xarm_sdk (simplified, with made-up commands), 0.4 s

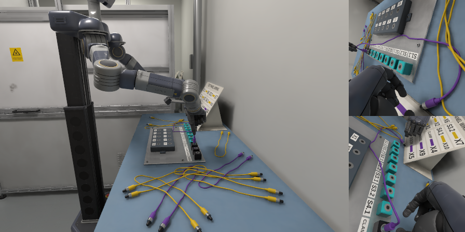R 531 -320 103, 9 3 -100, 31 95 6, 10, tips 15 29 124, 15 65 126, 7 43 74, -10 41 66, -22 39 59. L 579 87 53, 35 -13 -93, 49 87 6, 13, tips 18 -27 107, 18 -67 108, 6 -44 74, -10 -40 66, -21 -39 60. Base. Camera 395 -1159 405, 5 96 -26, 100 -5 -1
right.set_servo_cartesian([531.2, -320.4, 103.4, 176.7, 4.5, 161.7])
right.set_gripper_position(86)
right.move_thumb(14.8, 29.2, 124.0)
right.move_index(15.0, 64.8, 125.5)
right.move_middle(6.6, 43.1, 73.9)
right.move_ring(-9.8, 40.5, 66.0)
right.move_little(-21.7, 39.3, 59.5)
left.set_servo_cartesian([579.0, 86.8, 53.3, 176.3, 21.8, 149.2])
left.set_gripper_position(113)
left.move_thumb(17.6, -27.5, 106.6)
left.move_index(17.6, -66.5, 107.6)
left.move_middle(6.4, -44.0, 73.8)
left.move_ring(-9.8, -40.1, 66.1)
left.move_little(-21.2, -39.2, 59.5)
base.move(0.0, 0.0, 0.0)

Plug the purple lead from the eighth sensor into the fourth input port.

right.set_servo_cartesian([531.3, -320.7, 103.2, 176.7, 4.5, 161.7])
right.set_gripper_position(89)
right.move_thumb(14.8, 29.3, 124.0)
right.move_index(14.8, 64.9, 125.1)
right.move_middle(6.5, 43.2, 74.2)
right.move_ring(-9.8, 40.5, 66.1)
right.move_little(-21.5, 39.3, 59.6)
left.set_servo_cartesian([581.9, 90.6, 31.7, 172.7, 14.9, 154.6])
left.set_gripper_position(116)
left.move_thumb(17.6, -27.2, 106.6)
left.move_index(17.6, -66.6, 107.6)
left.move_middle(6.4, -44.1, 73.5)
left.move_ring(-9.9, -40.7, 65.5)
left.move_little(-20.9, -39.2, 59.6)
base.move(-0.2, -0.1, 0.0)
